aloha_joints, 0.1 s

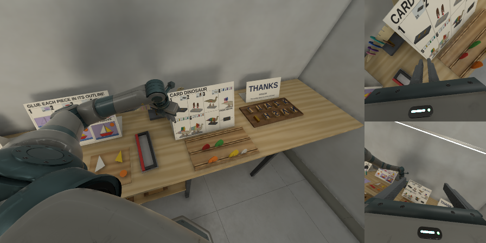R joints 26 47 48 128 -58 89 -16, 396 -360 646, 50 86 -7, 85 -48 21, 128. L joints 36 54 -42 125 -131 93 55, 552 326 199, 35 1 -94, 5 -100 1, 14. Torso joints 855. Base. Head 27 49. Camera 123 35 776, 58 30 -76, 46 -89 0
[0.623, 0.949, -0.735, 2.185, -2.283, 1.628, 0.960, 0.11, 0.461, 0.814, 0.829, 2.226, -1.014, 1.552, -0.283, 1.00, 0.855, 0.000, 0.000, 0.000, 0.478, 0.862]

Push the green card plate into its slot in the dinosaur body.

[0.659, 0.851, -0.811, 2.204, -2.303, 1.627, 0.843, 0.11, 0.461, 0.814, 0.829, 2.226, -1.014, 1.552, -0.283, 1.00, 0.855, 0.000, 0.000, 0.000, 0.477, 0.861]
